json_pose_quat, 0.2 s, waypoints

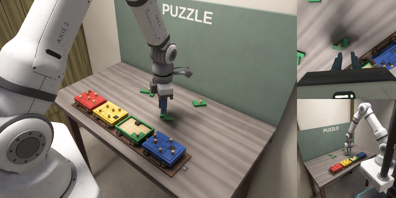R 509 139 69, -1 0 -100, -40 -92 0, 25. Base. Camera 115 -399 589, 43 69 -58, 84 -55 -3
{"arm": {"position": [0.509, 0.139, 0.069], "rotation": [0.001, 0.979, -0.205, -0.006], "gripper": 0.025}, "base": [0.000, 0.000, 0.000]}

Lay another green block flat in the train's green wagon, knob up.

{"arm": {"position": [0.534, 0.149, 0.048], "rotation": [0.000, 0.993, -0.121, -0.002]}}
